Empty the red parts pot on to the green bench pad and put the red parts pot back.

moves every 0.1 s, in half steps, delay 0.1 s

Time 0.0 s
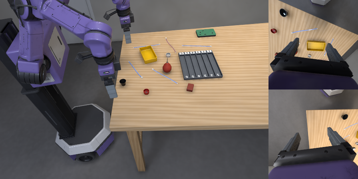C548 R463623370500600500487500599094e395559418 L473633470500600500487500599094e399572510

hold
B501500497
B505500488
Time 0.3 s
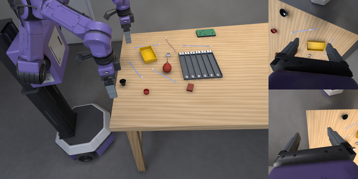C548 R463623370500600500487500599094e395559418 L473633470500600500487500599094e399572510

B509500475
R502502497 L502502497 B514500462
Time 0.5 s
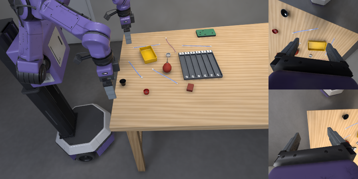C548 R462623367500600500489500599094e396559418 L474633467500600500490500599094e401572509

B518499451
R501502496 B522499441
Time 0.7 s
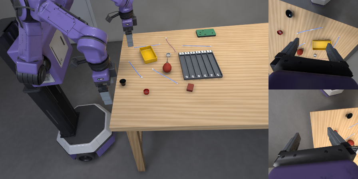C548 R459623360500600500496500600094e396559415 L478633459500600500496500600094e406571506

L501500496 B525499435
R498500499 B527498429
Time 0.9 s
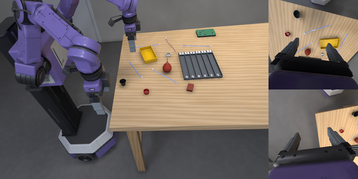C548 R455623350500600500505500600094e397559411 L482633446500600500505500600094e414572501

R498500499 B528498424
B528498424
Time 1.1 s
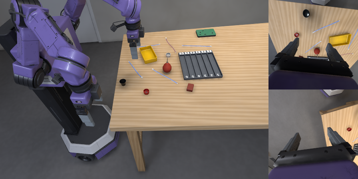C548 R447623338500600500516500599094e397559406 L486633431500600500516500599094e424572493

B528498425
B528498427
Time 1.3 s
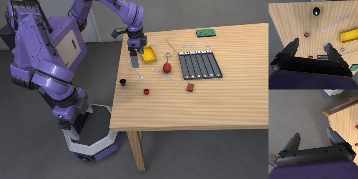C548 R439623327500600500527500596094e396559400 L487633415500600500528500596094e433572483

B526498432
B523498439
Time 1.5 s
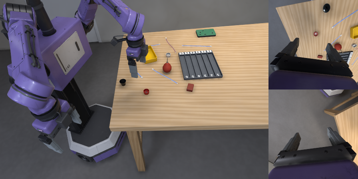C548 R432623320500600500535500594094e395559395 L488633403500600500536500593094e442572473

B520499447
B516499458
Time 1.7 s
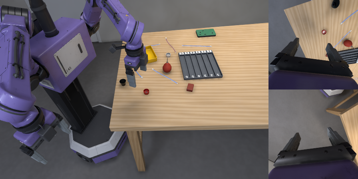C548 R421623310500600500546500589094e394559390 L486633387500600500546500589094e447572464

R500498503 L499498504 B512499469
R502498504 B507499481
